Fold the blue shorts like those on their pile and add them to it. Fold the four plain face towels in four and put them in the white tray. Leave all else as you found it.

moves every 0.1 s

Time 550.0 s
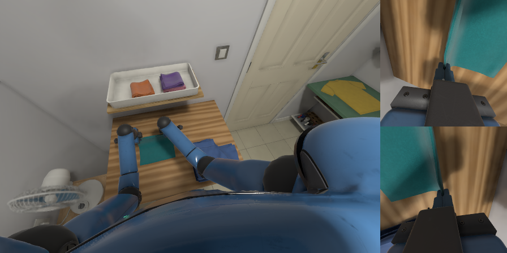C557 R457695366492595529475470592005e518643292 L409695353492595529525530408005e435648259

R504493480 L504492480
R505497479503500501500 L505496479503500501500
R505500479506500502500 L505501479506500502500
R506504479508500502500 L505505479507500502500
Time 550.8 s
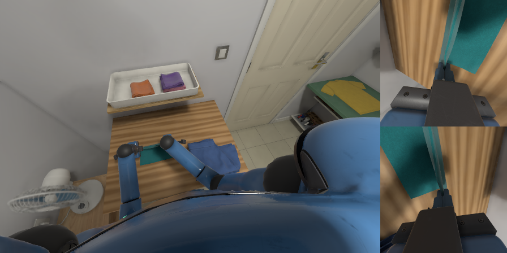C557 R462697348488588545477453585005e532651273 L413697335488589545523546414005e443653233

R505512482507500502500 L505512482508500502500
R504513483507500502500 L504513482507499502500
R504513483507500502500 L504513483507499502500
R504512485506500502500 L504513485507500502500
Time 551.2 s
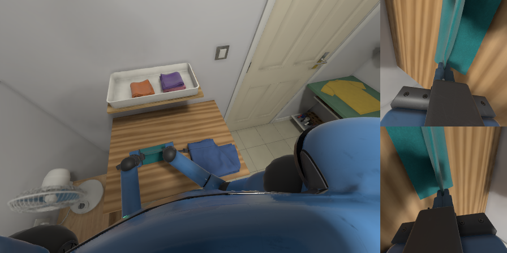C557 R464703341485583554478444580005e540652266 L415702327485583554522556420005e447651219

R504511488505500501500 L503512488505500502500
R502509491504500501500 L502509491504500501500
R501507495503500501500 L502506494
R501504497 L501503497502500500500
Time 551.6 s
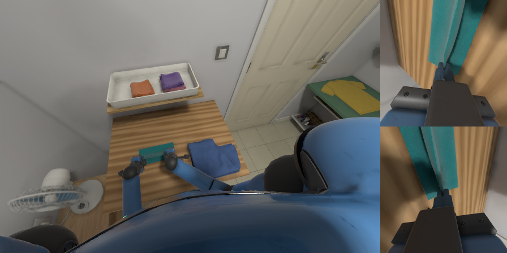C557 R465707337484579559479439576004e544653264 L416706323484579559521561424005e449650213

R501501499 L500501499
hold
hold
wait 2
R500500499501500500513 L500500499500500500513
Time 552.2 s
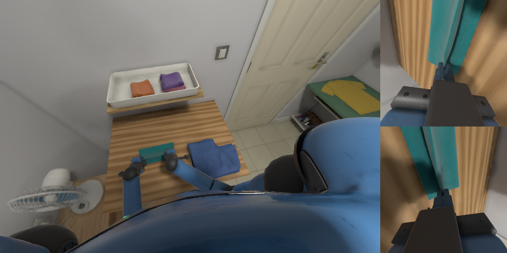C557 R465707336484579559479439576004e544653263 L417707323484579560521562424005e449650212

R500500498501500500527 L500500499500500500527
R501500499500500500500
hold
hold
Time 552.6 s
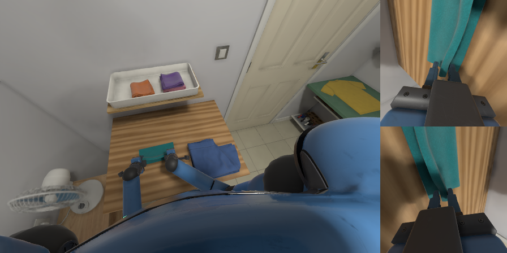C557 R465707336484579559479438576029e545653263 L416707322484579560521562424032e449650212

hold
hold
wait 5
R500499499 L501499499
R500498498 L501498498
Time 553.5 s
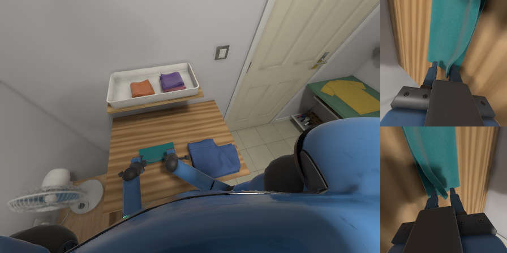C557 R465707336484579559479438576031e545653263 L417707322484579560521562424032e449650212

R500498497 L501497497
R501498497 L501497496
R501497497 L501497496
R501496497 L501496496
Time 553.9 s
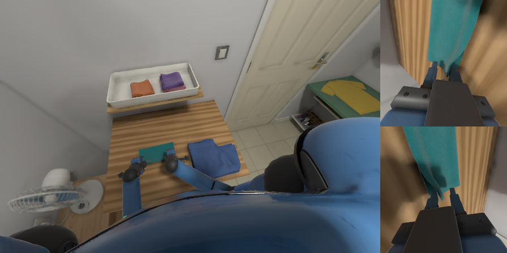C557 R465706335484579559479438576032e546653263 L417706321484579560521562424032e450649210

R501496496 L501495496
R501495495500500500503 L501495496
R502494496 L501494496
R502494497 L501493497500500500503
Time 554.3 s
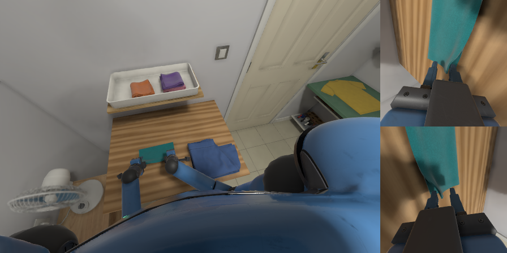C557 R466704333484579559479438576031e547653262 L418703319484579560521562424032e451649208

R501493497 L500494498
R500492498499502501500 L500494499499498499500
R501491499498505503500 L499494499498493496500
R502490501496508505500 L498494500497489493504
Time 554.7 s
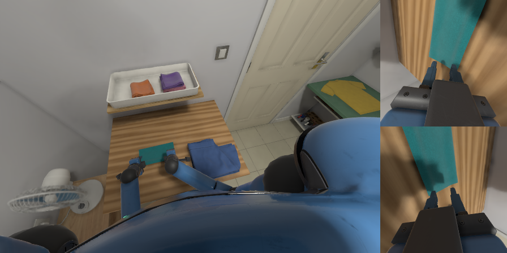C557 R466700332484579559483439577034e547653262 L417701318483580558526560424035e450649208

R505491501495509505500 L497493502496487491500
R507490502496509505503 L497493502496487491500
R509489502496510505500 L496494502496487491500
R510488502495510505500 L495494503496487491500
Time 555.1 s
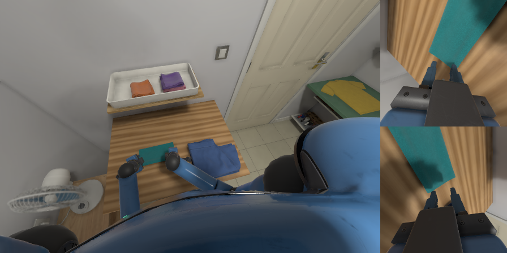C557 R469696333486582555500444583037e548653261 L416698319484585550549551429036e449650214

R511488503495509505500 L495494504496487491500
R512489504496509505500 L495494504496487492503
R513490504496510505500 L496495504496487492500
R514490503496509505500 L497496504496487491504
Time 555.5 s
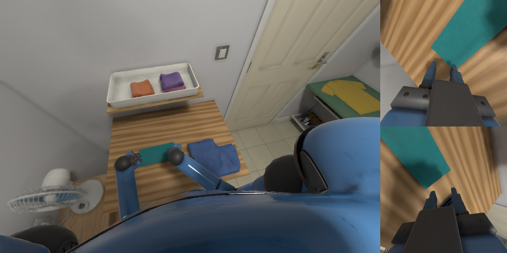C557 R475691334487585551516451585038e549653261 L414695321486590542568539438036e447652221

R515490503496509506503 L497498504496487491500
R515490504496510506500 L498499504497487492500
R516491505495511505500 L499500504497487493500
R517492507495511505504 L499500504496488494500
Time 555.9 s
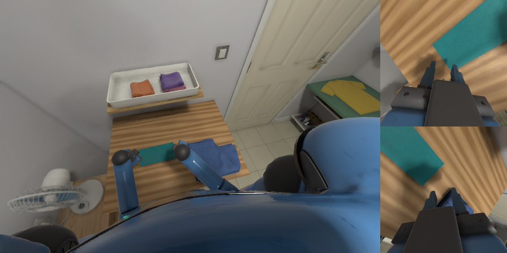C557 R481687336487587547533459585040e550652259 L413695322490593535584527452040e445652228

R519492508496511505500 L499501504495489495500
R521492509496511505500 L499502503496488495500
R524492511496511505500 L499502503496488495500
R526492512496511504500 L500502503496488495500
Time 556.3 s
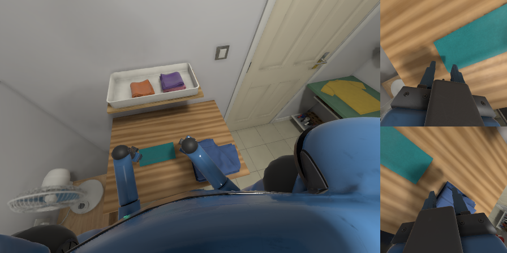C557 R491683340487589544550468580042e550652258 L413696324492596527593517467040e443653234

R528492513496511504500 L500502504496488495500
R529492515496511505503 L499504504496488495500
R531493516496512505500 L499504504496488495500
R533493517496512505500 L500505504496488495500
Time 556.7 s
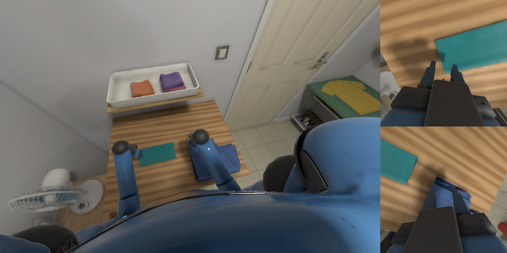C557 R503680347488591540565477572042e549652258 L412697326496598520598508484040e441652239

R534493518496511505500 L500505504496488494500
R535493519496511504500 L500506504496488494500
R536494520496511504500 L501506504497489495500
R536494520496510504500 L501506504497489496503
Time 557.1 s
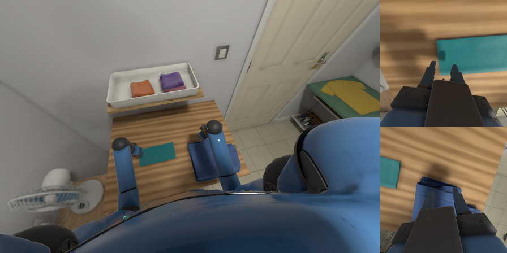C557 R519677355487592536578487561045e547653263 L412700328501599515600499502040e439652245

R535495518497510504500 L501507503496490496500
R532495517497509504500 L501507503497491496500
R529496515497508503500 L500505503498492496500
R526496514498507502500 L500505503498493497500
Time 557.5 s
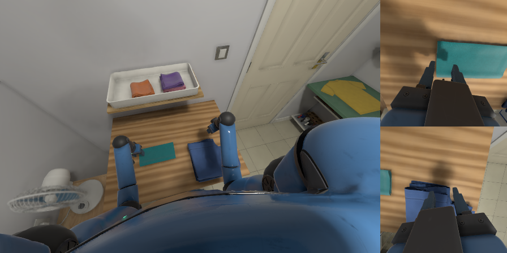C557 R533675363486593533586495551045e546652271 L413703329505599510598493516043e437651248

R522497512498506502500 L500505502498494497500
R518498510498505502500 L501504502498495497500
R514498508499504501500 L501503501499496498500
R511498506499503501500 L501502501499497499500
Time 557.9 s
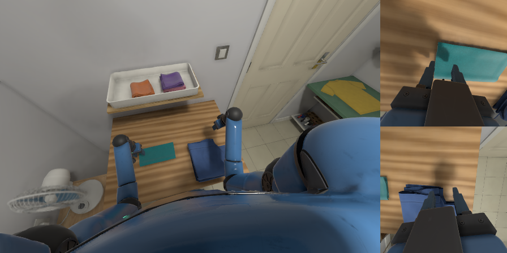C557 R541674368486594531590499544045e547651276 L413705330508599508596490524043e436651251

R507498503
L500500500
R500500500
hold
hold
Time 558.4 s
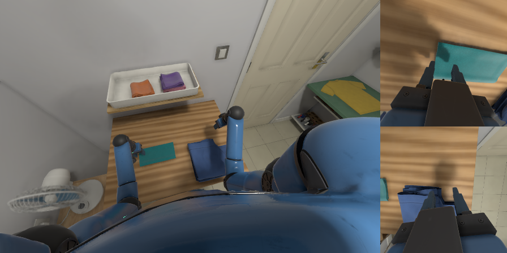C557 R543674369485594531590500543045e548651278 L413706330509599508596490526043e436651251

hold
L499505499499500500500
L499511499
L499514499498500500500
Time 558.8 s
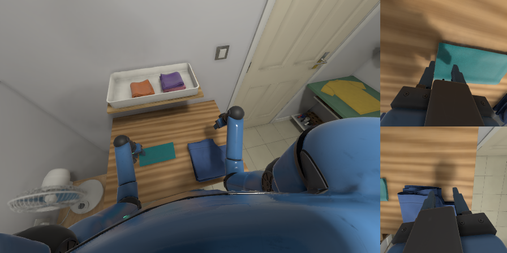C557 R543674369485594531590500543045e548651278 L413709330509599506596490526043e436650251

L499514498497500500500
L499513498
L499512498498500500500
L499507499
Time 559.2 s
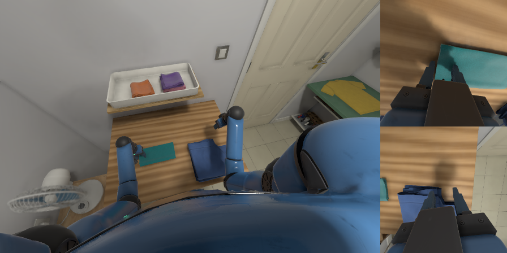C557 R543674369485594531590500543045e548651278 L412714329509600502596491526043e435650253

hold
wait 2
L500501500
hold
L500501500
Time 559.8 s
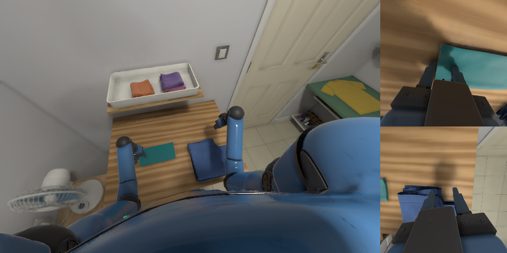C557 R543674369485594531590500543045e548651278 L412715329509600502596491526043e435650253

hold
L500501500
hold
L500501500
L500501500500500500496
L501501500500500499500
L501501500500500499493
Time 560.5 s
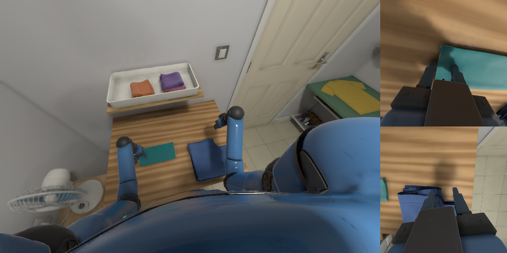C557 R543674369485594531590500543045e548651278 L412715329509600503596491526043e435650254

hold
L501501500500500500496
L501501500500500499500
L501501500500500499497
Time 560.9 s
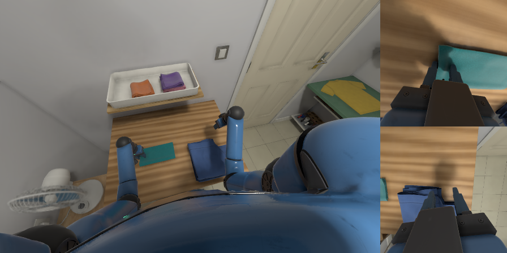C557 R543674369485594531590500543045e547651278 L413715329511599503596489526033e435650254

L501501500501500499500
L500501500501500499496
L500502500500500499500
L501502500500500499497
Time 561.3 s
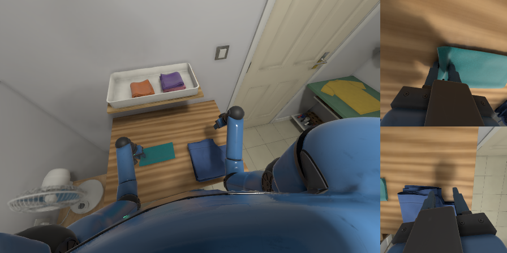C557 R543674369485594531590500543045e547651278 L413716329513599504596487526027e435650254

L501501500500500499500
L500501500500500499496
L500502500500500499500
L501502500501500498496
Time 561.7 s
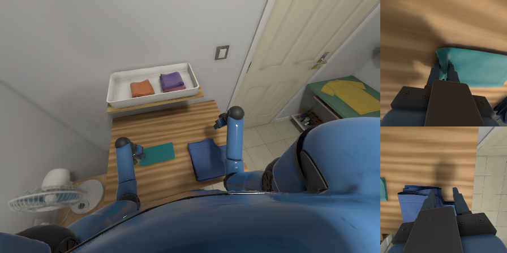C557 R543674369485594531590500543045e548651278 L413716330515599504595485526022e434650254

hold
L500502500500500498497
L500502500500500498500
L500502500501500498496
